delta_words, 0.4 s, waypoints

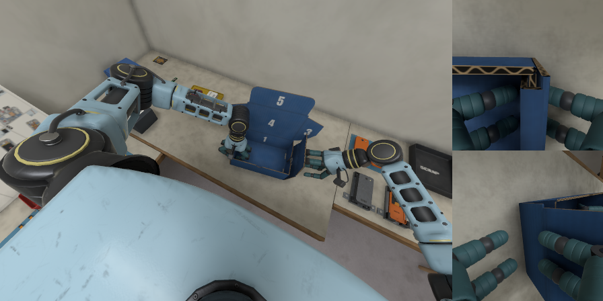R 287 536 206, -65 75 12, -69 -65 30, 31, tips 19 -28 123, 19 19 120, -19 20 121, -19 -20 123. L 35 603 285, -3 99 -11, -95 0 30, 19, tips 19 18 109, 19 -18 109, -19 -17 109, -19 18 109. Base. Head 29 63. Camera 601, 0 89 46, 100 0 0

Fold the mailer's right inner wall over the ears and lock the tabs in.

R left 43 up 3 away 15 tipnear 2 ccw 1 tipright 7 open 14t500496493i500512495m500510494r500489494 L down 8 near 2 tipnear 1 tipleft 1 open 1t500500500i500500500m500483511r500500500 B500500500
